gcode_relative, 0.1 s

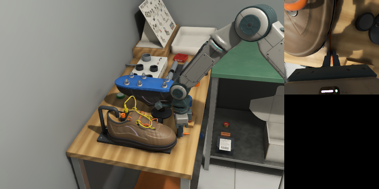R 572 -38 14, 0 -1 -100, 57 -82 0, 7. Camera 184 746 786, 49 -68 -55, -83 -55 -6

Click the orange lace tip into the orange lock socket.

G91 G1 X3.7 Y1.2 Z13.7 A0.5 B-0.7 C-4.5 S0.0
